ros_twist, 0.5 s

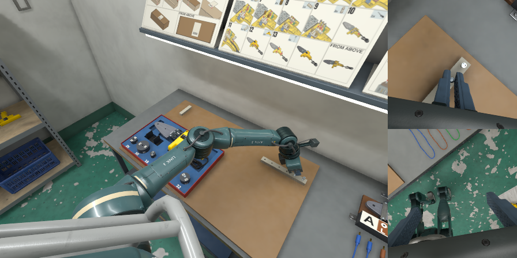R 382 -292 1159, 0 0 -100, 0 -100 0, 110. L 704 167 862, 37 -29 -88, -62 -79 0, 8. Base. Camera 152 -43 1561, 30 64 -71, 89 -46 -4

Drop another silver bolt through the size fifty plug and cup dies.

right_twist: {linear: {x: 0.000, y: 0.000, z: 0.000}, angular: {x: 0.00, y: 0.00, z: 0.00}}
right_gripper: {position: 0.110}
left_twist: {linear: {x: -0.060, y: 0.054, z: 0.126}, angular: {x: 0.00, y: 0.00, z: -0.01}}
left_gripper: {position: 0.000}
cmd_vel: {linear: {x: 0.000, y: 0.000}, angular: {z: 0.000}}
